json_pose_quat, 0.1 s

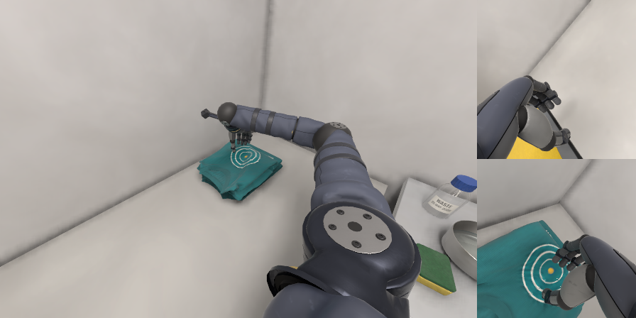R 538 -533 980, 3 -1 -100, 32 -95 2, 46, tips 15 16 125, 21 77 125, 4 78 125, -13 78 122, -28 80 110. L 378 371 983, 0 0 -100, -94 35 0, 43, tips 15 -18 124, 21 -75 125, 4 -76 125, -12 -76 122, -28 -78 110. Base. Head -48 38. Camera 108 -64 1403, 53 -59 -62, -74 -67 0
{"right": {"position": [0.538, -0.533, 0.980], "rotation": [0.009, 0.987, 0.162, 0.013], "gripper": 0.046, "thumb": [0.015, 0.016, 0.125], "index": [0.021, 0.077, 0.125], "middle": [0.004, 0.078, 0.125], "ring": [-0.013, 0.078, 0.122], "little": [-0.028, 0.080, 0.110]}, "left": {"position": [0.378, 0.371, 0.983], "rotation": [0.000, -0.569, 0.822, 0.001], "gripper": 0.043, "thumb": [0.015, -0.018, 0.124], "index": [0.021, -0.075, 0.125], "middle": [0.004, -0.076, 0.125], "ring": [-0.012, -0.076, 0.122], "little": [-0.028, -0.078, 0.110]}, "base": [0.000, 0.000, 0.000], "head": [-0.839, 0.663]}

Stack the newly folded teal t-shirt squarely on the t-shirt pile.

{"right": {"position": [0.536, -0.579, 0.974], "rotation": [0.004, 0.991, 0.132, 0.004], "thumb": [0.015, 0.017, 0.125], "little": [-0.028, 0.080, 0.109]}, "left": {"middle": [0.004, -0.075, 0.125]}}
